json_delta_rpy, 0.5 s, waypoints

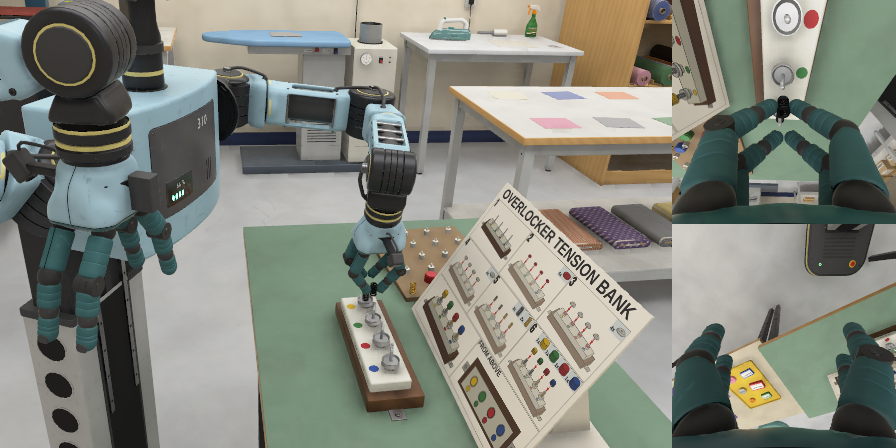R 260 -399 348, 0 0 -100, 0 100 0, 112, tips 19 -66 131, 19 66 131, -19 66 131, -19 -66 131. L 407 83 121, -11 18 -98, -86 -51 0, 9, tips 18 12 131, 19 -13 131, -19 -8 130, -19 8 130. Base. Camera 578 -807 660, -23 87 -44, 96 28 5

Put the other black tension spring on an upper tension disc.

{"right": {"position": {"x": -0.2, "y": 0.5, "z": 0.2}, "rotation": {"roll": 0.1, "pitch": -0.1, "yaw": 0.0}}, "left": {"position": {"x": 6.7, "y": -5.3, "z": -2.4}, "rotation": {"roll": -0.5, "pitch": -0.6, "yaw": -3.7}, "grip": 0.00, "thumb": {"thumb_x": 0.0, "thumb_y": -3.2, "thumb_z": -1.0}, "index": {"index_x": 0.0, "index_y": 4.3, "index_z": -1.6}}, "base": {"forward": -0.1, "left": 0.0, "turn_left": 0.0}}
